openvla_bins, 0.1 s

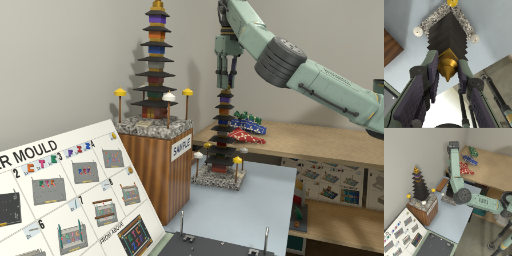R 114 -148 1150, -5 98 21, 81 -8 58, 25. Base. Camera 427, 5 -98 -21

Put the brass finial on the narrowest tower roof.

128 128 128 128 129 128 85 128 128 128
